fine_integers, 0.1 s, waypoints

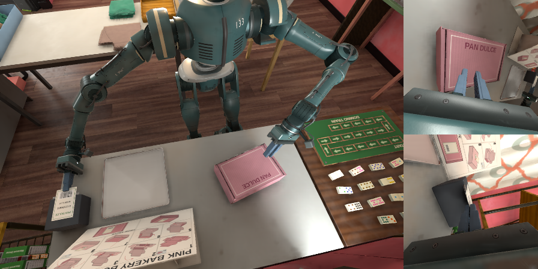R 410 -716 77, 100 -7 1, -1 0 100, 0. L 502 95 139, 27 -48 -83, 2 -86 50, 16. Base. Camera 729 -233 831, -48 12 -87, 26 97 -1
41019,-71580,7668,12329,11529,11591,14,50238,9477,13925,25957,1217,3572,1622,0,0,0

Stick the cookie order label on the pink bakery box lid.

40997,-71562,7632,12329,11528,11588,5,50246,9481,13899,25955,1216,3574,1622,27,29,3
